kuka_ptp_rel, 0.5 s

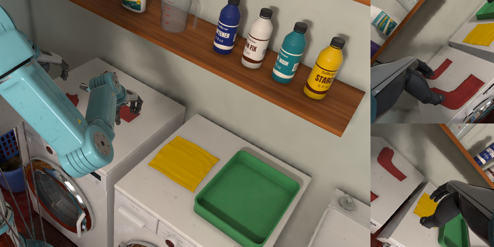R joints 10 40 -39 106 9 -60 48, 417 -239 1156, 3 0 -100, 100 0 3, 57, tips 15 12 124, 21 83 125, 4 85 125. L joints 33 29 -77 105 1 -71 73, 386 75 1150, 3 0 -100, -99 12 -3, 59, tips 15 -11 124, 21 -84 126, 4 -85 125. Torso joints 715. Base. Camera -278 -842 1982, 65 35 -67, 58 -81 14

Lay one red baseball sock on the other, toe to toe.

R: PTP_REL {A1 9.52, A2 -17.95, A3 -6.10, A4 -15.19, A5 -9.10, A6 -2.14, A7 1.08}
R: GRIP(53.8)
R: SET_thumb({thumb_x -1.5, thumb_y -11.6, thumb_z 0.7})
R: SET_index({index_x 0.0, index_y 4.6, index_z 0.5})
R: SET_middle({middle_x 0.0, middle_y -0.4, middle_z 0.5})
L: PTP_REL {A1 5.25, A2 6.51, A3 1.78, A4 -10.72, A5 9.62, A6 18.62, A7 -9.95}
L: GRIP(56.2)
L: SET_thumb({thumb_x 0.2, thumb_y -2.7, thumb_z -0.2})
L: SET_index({index_x 0.0, index_y 2.3, index_z 0.0})
L: SET_middle({middle_x 0.0, middle_y 3.4, middle_z -0.5})
SET_torso({t1 0.9})
